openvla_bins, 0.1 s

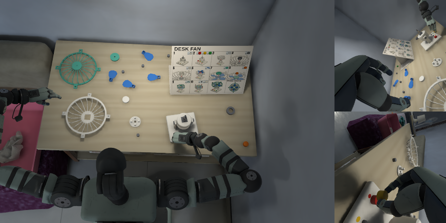R 55 138 1570, -3 0 100, -100 -7 -3, 7, tips 13 25 104, 13 54 105, 6 37 55, -9 35 49. L -502 -48 1352, 31 21 93, -88 42 21, 35, tips 13 -6 104, 13 -72 105, 6 -37 62, -9 -34 55. Base. Camera 1580, 5 -36 -93

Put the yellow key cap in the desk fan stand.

135 124 132 128 128 127 0 128 128 128 128 128 128 128 128 128 128 128 128 128 128 128 128 128 128 111 128 128 128 128 128 128 128 128 128 128 128 128 128 128 128
